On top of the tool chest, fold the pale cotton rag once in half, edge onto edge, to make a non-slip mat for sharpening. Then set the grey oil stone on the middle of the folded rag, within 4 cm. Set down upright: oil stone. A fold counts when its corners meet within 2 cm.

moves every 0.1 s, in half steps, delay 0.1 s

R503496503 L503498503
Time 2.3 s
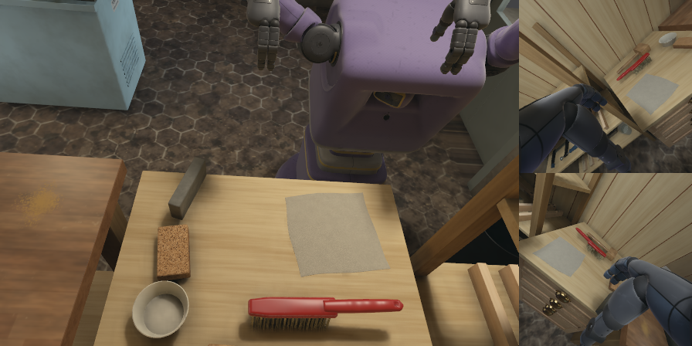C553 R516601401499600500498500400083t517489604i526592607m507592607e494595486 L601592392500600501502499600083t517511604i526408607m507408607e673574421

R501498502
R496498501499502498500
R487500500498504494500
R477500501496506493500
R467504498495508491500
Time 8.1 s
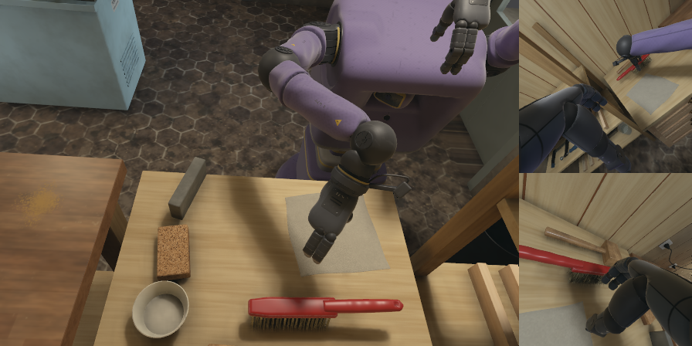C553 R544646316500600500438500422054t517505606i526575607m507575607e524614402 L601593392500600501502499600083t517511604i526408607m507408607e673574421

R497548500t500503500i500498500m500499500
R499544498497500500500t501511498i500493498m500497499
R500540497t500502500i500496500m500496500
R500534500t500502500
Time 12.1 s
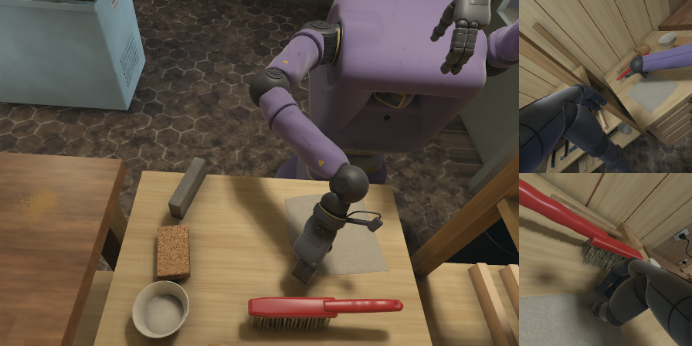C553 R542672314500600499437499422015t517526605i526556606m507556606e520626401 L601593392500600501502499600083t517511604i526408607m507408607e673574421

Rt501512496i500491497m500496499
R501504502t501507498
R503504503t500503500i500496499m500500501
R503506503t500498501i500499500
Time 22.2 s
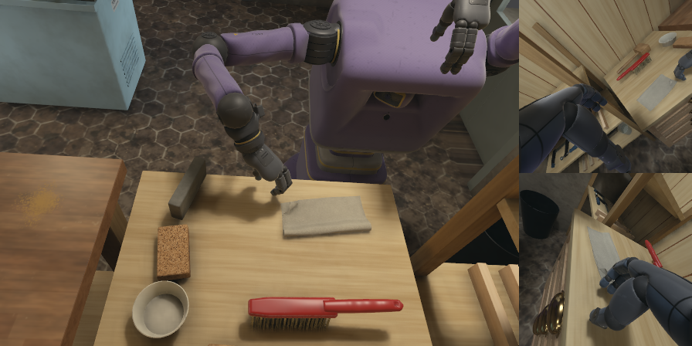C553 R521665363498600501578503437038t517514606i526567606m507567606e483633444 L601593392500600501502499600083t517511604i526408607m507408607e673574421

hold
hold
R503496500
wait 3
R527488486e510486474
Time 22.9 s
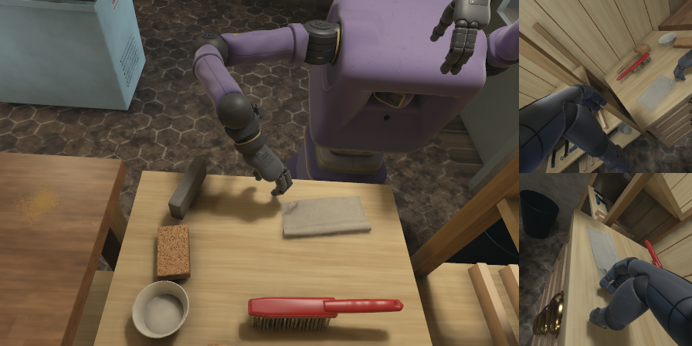C553 R521665363498600501578503437038t517514606i526567606m507567606e483633443 L601593392500600501502499600083t517511604i526408607m507408607e673574421

R549482468
R558486460501500502500
R555496463
R543508470
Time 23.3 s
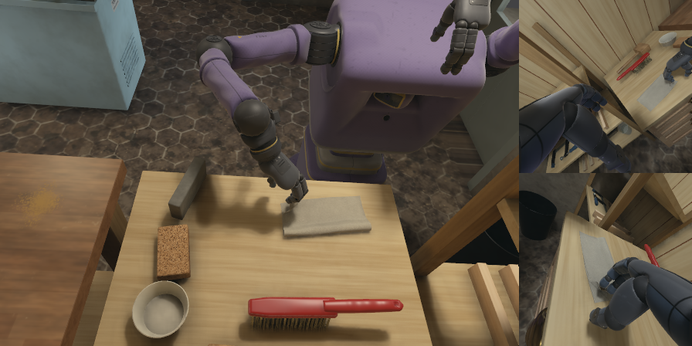C553 R531663356497600502578503438038t517514606i526567606m507567606e487631436 L601593392500600501502499600083t517511604i526408607m507408607e673574421

R530518480
R516524492
R506524498
R498518504
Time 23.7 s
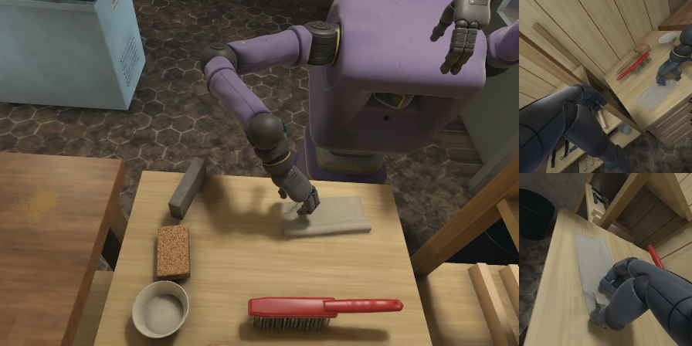C553 R536668351497600502578503437038t517514606i526567606m507567606e490631430 L601593392500600501502499600083t517511604i526408607m507408607e673574421

R494508508
R492500512
R490498513
R489496514
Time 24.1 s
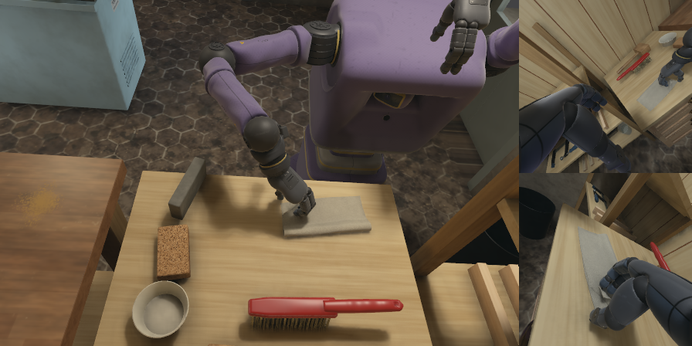C553 R534670353497600502578503437038t517514606i526567606m507567606e489632431 L601593392500600501502499600083t517511604i526408607m507408607e673574421

R487496513
R487498513
R487498513
R489498512
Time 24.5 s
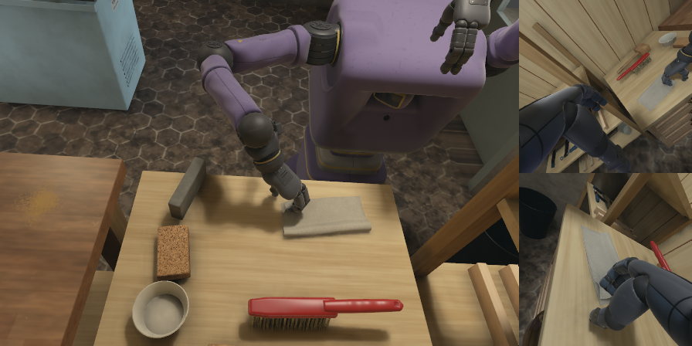C553 R531670355497600502578503437038t517514606i526567606m507567606e487633434 L601593392500600501502499600083t517511604i526408607m507408607e673574421

R493498511
R496498508
hold
R501496502
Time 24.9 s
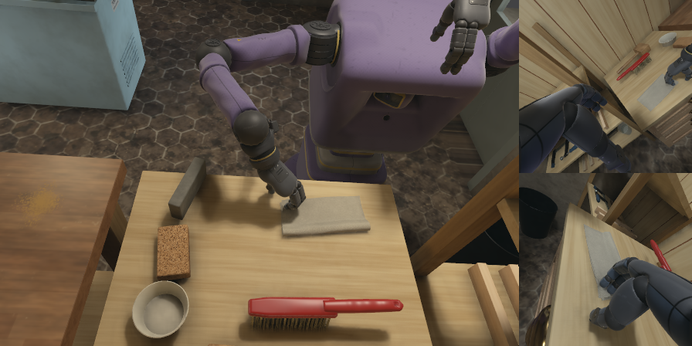C553 R529670357497600502578503437038t517514606i526567606m507567606e486633436 L601593392500600501502499600083t517511604i526408607m507408607e673574421

hold
hold
R500498503499498498500
R498500504
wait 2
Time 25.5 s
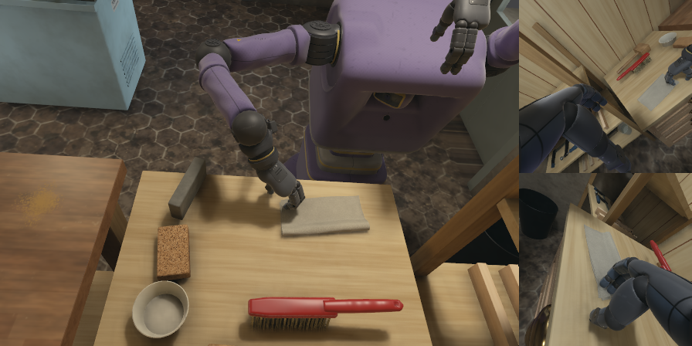C553 R528670357498600501578502438038t517514606i526567606m507567606e486634437 L601593392500600501502499600083t517511604i526408607m507408607e673574421

R501492502
R500482503
R494464508
R490454513
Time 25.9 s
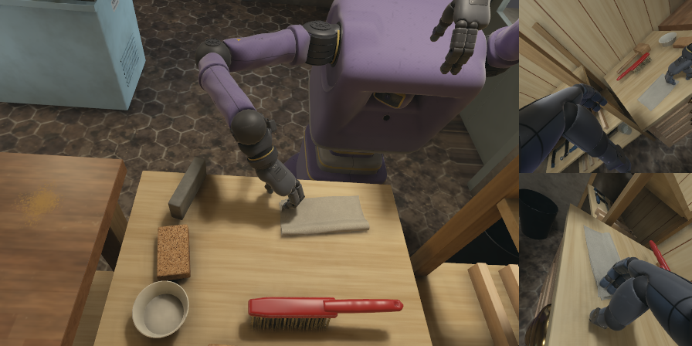C553 R528669357498600502578502438038t517514606i526567606m507567606e486633437 L601593392500600501502499600083t517511604i526408607m507408607e673574421

R493468511
hold
hold
hold
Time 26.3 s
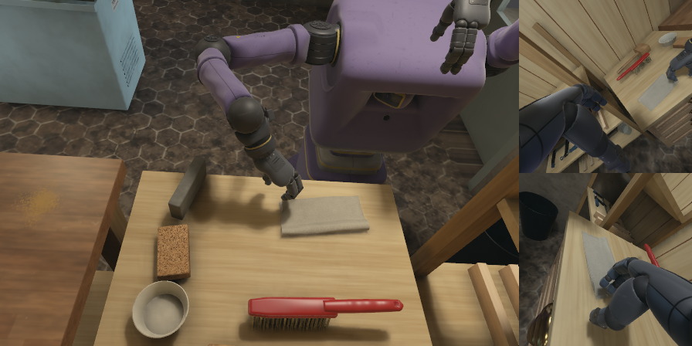C553 R526663359498600501579502438038t517514606i526567606m507567606e485632438 L601593392500600501502499600083t517511604i526408607m507408607e673574421

R483474504495494504500t500494500i500505500m500505500
R461450506489488506500t500491500i500509500m500509500e498482510
R437440508485484507500t500492500
R418442507482482507500
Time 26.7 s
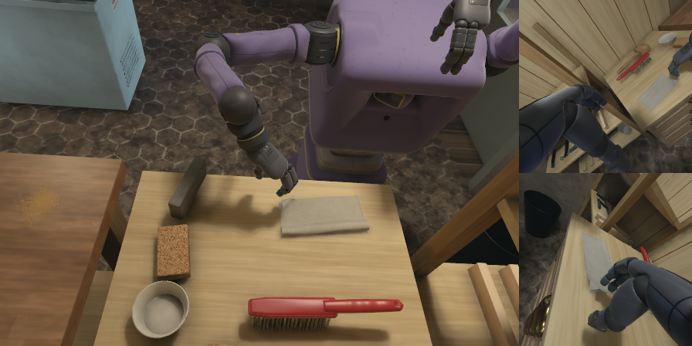C553 R520657359495600496582501443050t517508606i526573607m507573607e485630439 L601592392500600501502499600083t517511604i526408607m507408607e673574421

R407454503481480508500
R402468503482478510500
R400482504482478510500
R403492502482480510500
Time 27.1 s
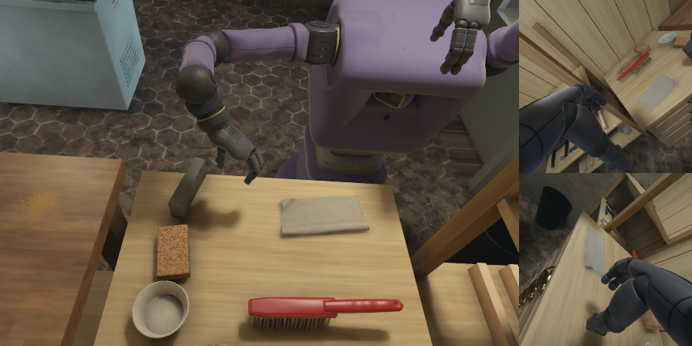C553 R499649359491598481590499456056t517505606i526576606m507576606e484630442 L601593392500600501502499600083t517511604i526408607m507408607e673574421

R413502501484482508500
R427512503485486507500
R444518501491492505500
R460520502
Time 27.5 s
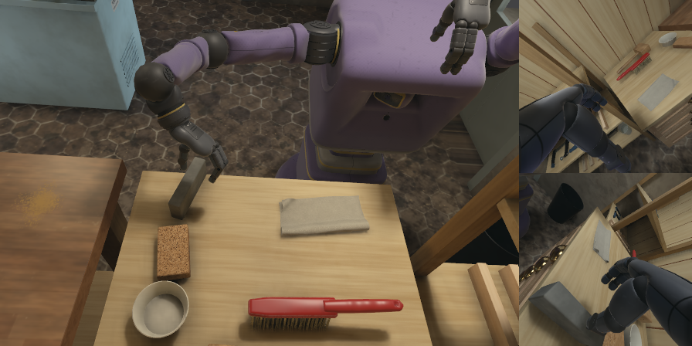C553 R480651359489594468594500467056t517505606i526576606m507576606e484631442 L601593392500600501502499600083t517511604i526408607m507408607e673574421

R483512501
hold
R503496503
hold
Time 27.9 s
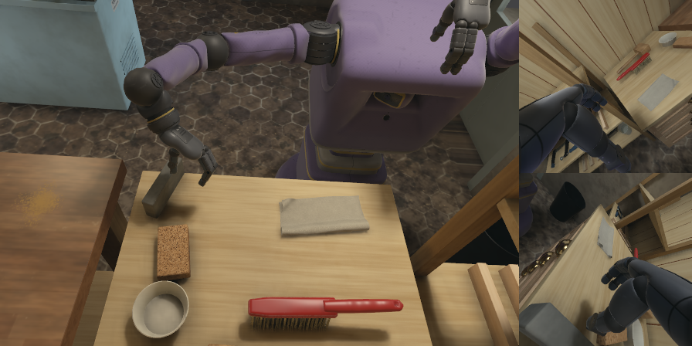C553 R476653359489594468595500468056t517505606i526576606m507576606e484631441 L601593392500600501502499600083t517511604i526408607m507408607e674574421

R497496503
R473498504496500501500
R447500507493500504500e506492488
R435500509493500504500e510486481
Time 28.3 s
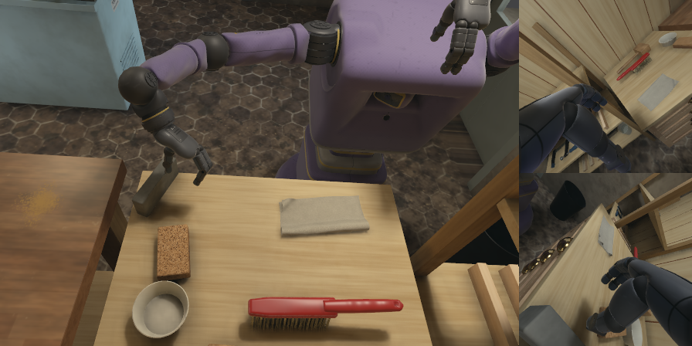C553 R472654359488593466595500467056t517505606i526576606m507576606e484631441 L601593392500600501502499600083t517511604i526408607m507408607e673574421

R438498509491498502500e514486470
R463498505494498502500e514498473
Re507500484
hold
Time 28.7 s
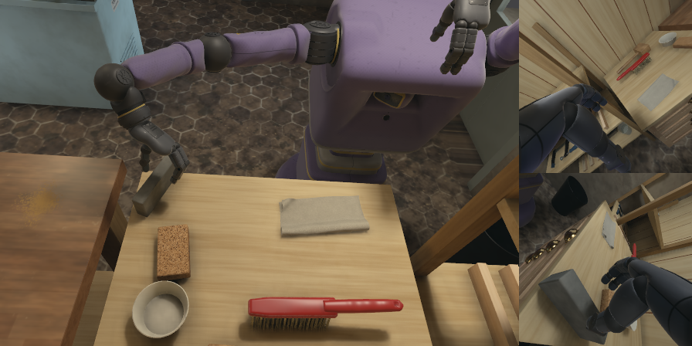C553 R461654360487591461595500468056t517505606i526576606m507576606e486629437 L601593392500600501502499600083t517511604i526408607m507408607e674574421

hold
hold
hold
R488502504500510500500
R477508506500516500500
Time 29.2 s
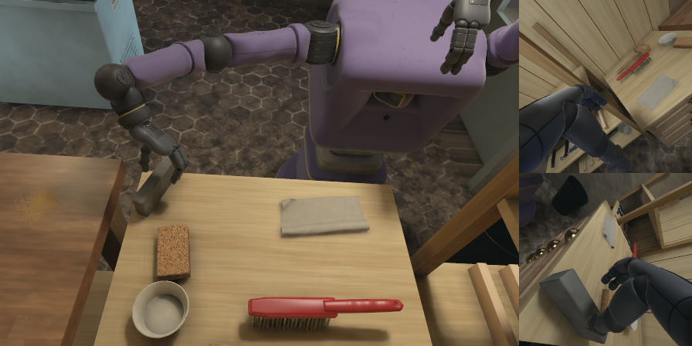C553 R461654360487591462595500468056t517505606i526576606m507576606e486629437 L601593392500600501502499600083t517511604i526408607m507408607e674574421

R481520505500512500500
R494530502
R501534502t500505500i500496500m500498500
R504532502t500504500i500495500m500495500
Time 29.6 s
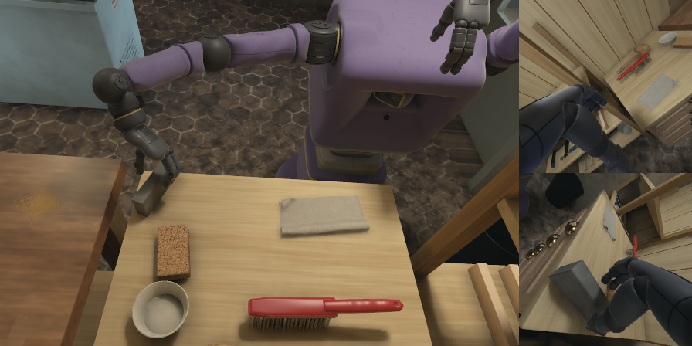C553 R456659361484592463592500460056t517505606i526576606m507576606e486631438 L601593392500600501502499600083t517511604i526408607m507408607e674574421

R504526505t500501500i500499500m500499500
R503516503t500508500i500494500m500497500
R504506502t500502500i500498500m500498500
Rt500507500i500494500m500497500
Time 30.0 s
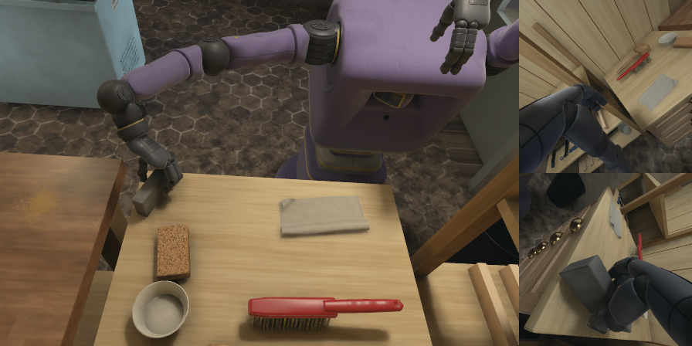C553 R456665361484591463592500460048t517509606i526572606m507573606e485634440 L601593392500600501502499600083t517511604i526408607m507408607e674574421

Rt500498500i500501500m500501500
Rt500503500i500495500m500495500
R503496503t500503500i500495500m500495500
Ri500495500m500495500
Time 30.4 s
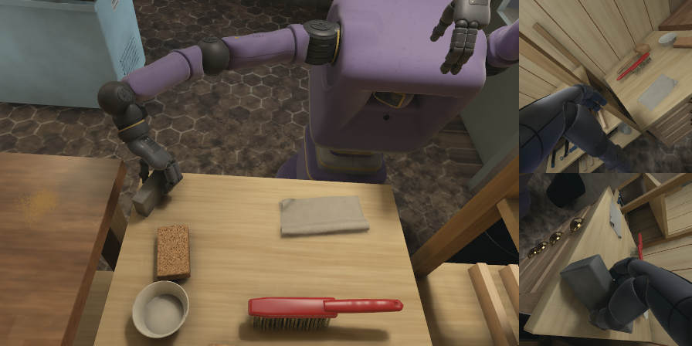C553 R457666361484591463592500460040t517513606i526568607m507568607e485634440 L601593392500600501502499600083t517511604i526408607m507408607e674574421

Rt500504500i500495500m500495500
Rt500504500i500495500m500495500
Rt500504500i500495500m500495500
Rt500505500i500495500m500495500
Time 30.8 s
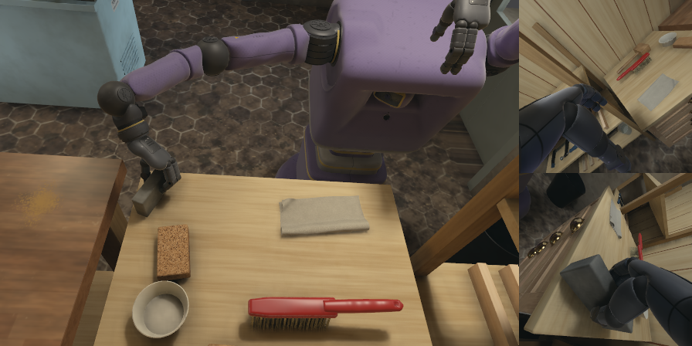C553 R457666361484591463592500461029t517518606i526562607m507562607e485634440 L601593392500600501502499600083t517511604i526408607m507408607e674574421

Rt500505500i500500499m500500499
Rt500501500i500499500m500499500
Rt501511497i500492497m500495498
Rt502521493i500484494m500490497
Rt502527490i500479492m500488496
Ri500480492
